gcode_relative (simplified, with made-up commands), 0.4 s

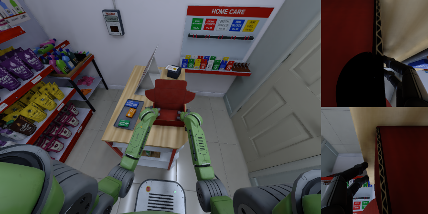R 594 -134 889, 68 3 -74, -3 100 2, 37, tips 19 -22 147, 18 31 147, -18 22 146, -18 -22 146. L 612 99 894, 71 -1 -70, 1 100 0, 27, tips 18 21 146, 18 -22 146, -18 -21 146, -18 21 146. Base. Head 5 52. Camera 106 5 1583, 62 5 -78, 8 -100 0

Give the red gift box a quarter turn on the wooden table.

T1 G91 G1 X-2.8 Y-0.2 Z14.1 A0.0 B0.0 C0.0 S40.8
T2 G91 G1 X-3.5 Y-0.4 Z13.8 A0.0 B0.0 C0.0 S34.1
T2 M100 (thumb) 1.0 5.8 -0.1
T2 M100 (index) 0.0 -4.6 0.2
T2 M100 (middle) 0.0 -6.2 0.0
T2 M100 (ring) 0.0 6.2 -0.1
